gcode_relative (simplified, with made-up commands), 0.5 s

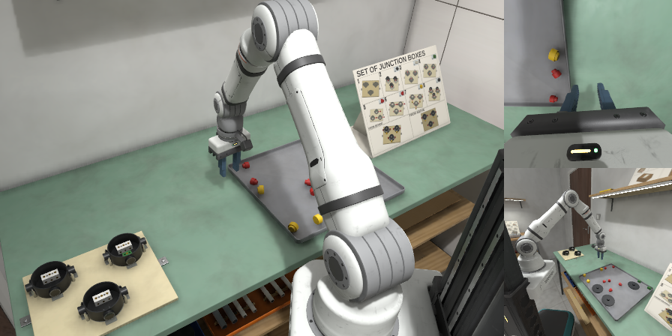R 368 -482 96, 5 -5 -100, 71 70 0, 35. Base. Camera 189 457 824, 10 -79 -60, -99 -12 0

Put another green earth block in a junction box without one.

G91 G1 X-72.0 Y-93.4 Z-0.2 A-1.0 B-0.9 C1.7 S35.3
